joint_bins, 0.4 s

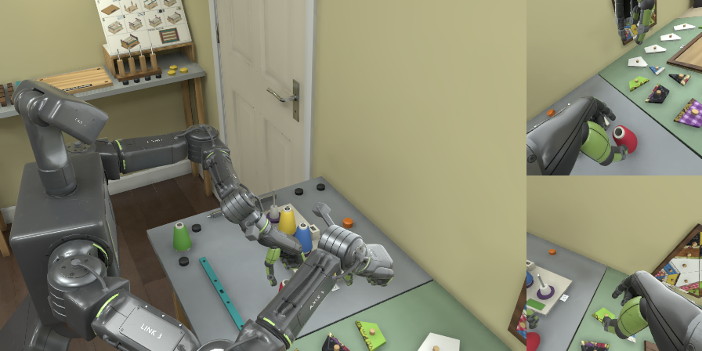R joints 82 52 -68 86 82 -65 31, 594 -237 195, -4 31 -95, 99 13 1, 23, tips 15 20 124, 15 73 125, 7 43 74, -10 40 66, -22 39 59. L joints 85 13 -92 102 49 -71 93, 476 -99 92, -5 -26 -96, -99 12 1, 33, tips 15 -14 124, 15 -80 126, 6 -43 74, -10 -40 66, -21 -39 59. Torso joints 360. Base. Camera 196 -945 978, 22 81 -55, 96 -28 -3

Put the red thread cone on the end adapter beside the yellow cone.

128 128 128 128 128 128 128 63 128 128 128 128 128 128 128 128 128 128 128 128 128 128 128 122 128 119 126 118 136 133 88 128 128 128 128 128 128 128 128 128 128 128 128 128 128 128 128 128 128 128
